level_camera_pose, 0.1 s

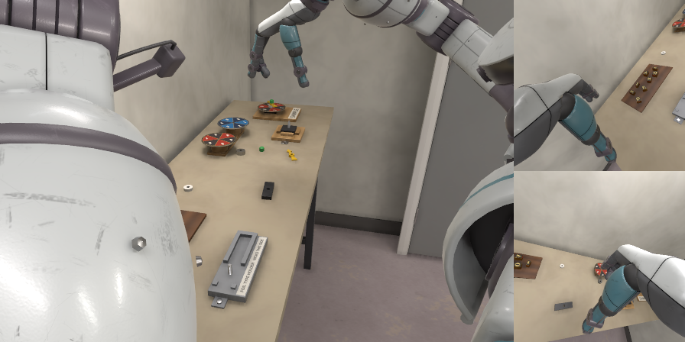R 45 218 892, 0 100 0, -77 0 63, 109, tips 21 -14 152, 27 130 153, 6 103 151. L -214 254 354, 0 100 0, 77 0 -63, 119, tips 21 14 152, 30 -130 154, 6 -130 154. Camera 519, 0 46 89, 100 1 0
R511554473500600500423500563109t500500500i500500500m500500500 L446563338500600500577500437119t500500500i500500500m500500500

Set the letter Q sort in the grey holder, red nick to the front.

R511554473500600500423500563084i495500499m502452448 L446563339
